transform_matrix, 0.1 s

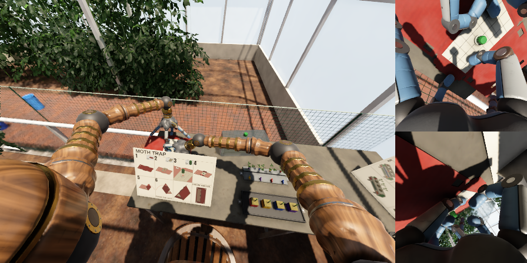R 576 289 832, -4 71 -70, -4 70 71, 10, tips 0 5 175, 34 0 132, 0 34 132, -34 0 132. L 715 336 850, -25 -2 -97, -97 -8 25, 56, tips 0 37 168, 146 0 157, 1 -39 168, -146 0 158. Base. Camera 114 15 1631, 66 12 -74, 17 -98 0
right matrix: -0.998 -0.038 -0.044 0.576 -0.058 0.699 0.712 0.289 0.004 0.714 -0.700 0.832; gripper: 0.010; thumb: 0.000 0.005 0.175; index: 0.034 0.000 0.132; middle: 0.000 0.034 0.132; ring: -0.034 0.000 0.132
left matrix: 0.081 -0.966 -0.246 0.715 -0.997 -0.078 -0.022 0.336 0.002 0.247 -0.969 0.850; gripper: 0.056; thumb: 0.000 0.037 0.168; index: 0.146 0.000 0.157; middle: 0.001 -0.039 0.168; ring: -0.146 0.000 0.158
base: 0.000 0.000 0.000

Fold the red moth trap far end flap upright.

right matrix: -0.998 -0.037 -0.043 0.577 -0.057 0.707 0.705 0.289 0.004 0.706 -0.708 0.823; gripper: 0.039; thumb: 0.000 -0.024 0.188; ring: -0.034 0.000 0.133
left matrix: 0.081 -0.974 -0.210 0.725 -0.997 -0.079 -0.016 0.336 -0.001 0.210 -0.978 0.851; thumb: 0.000 0.037 0.167; middle: 0.000 -0.038 0.168; ring: -0.146 0.000 0.157
